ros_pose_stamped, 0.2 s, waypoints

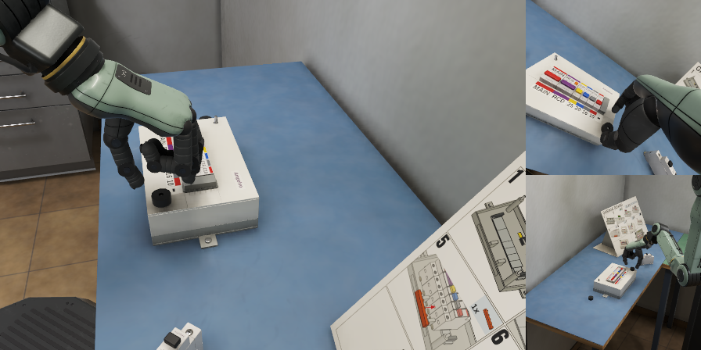R 143 -419 105, 0 0 -100, 61 -79 0, 29, tips 19 23 148, 19 90 150, 8 53 89, -14 49 80. Base. Camera -196 -732 451, 71 35 -61, 46 -89 3
pose: {position: {x: 0.1429, y: -0.4191, z: 0.1050}, orientation: {x: 0.947, y: 0.321, z: -0.001, w: 0.002}}
gripper: {position: 0.0288}
thumb: {thumb_x: 0.0191, thumb_y: 0.0233, thumb_z: 0.1485}
index: {index_x: 0.0193, index_y: 0.0897, index_z: 0.1501}
middle: {middle_x: 0.0079, middle_y: 0.0527, middle_z: 0.0892}
ring: {ring_x: -0.0137, ring_y: 0.0487, ring_z: 0.0796}
base: {forward: 0.0000, left: 0.0000, turn_left: 0.000}

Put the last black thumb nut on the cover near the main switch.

pose: {position: {x: 0.2211, y: -0.3851, z: 0.1164}, orientation: {x: 0.957, y: 0.291, z: -0.001, w: 0.001}}
gripper: {position: 0.0289}
thumb: {thumb_x: 0.0193, thumb_y: 0.0229, thumb_z: 0.1485}
index: {index_x: 0.0192, index_y: 0.0898, index_z: 0.1498}
middle: {middle_x: 0.0077, middle_y: 0.0527, middle_z: 0.0894}
ring: {ring_x: -0.0138, ring_y: 0.0490, ring_z: 0.0789}
base: {forward: -0.0001, left: 0.0000, turn_left: 0.000}
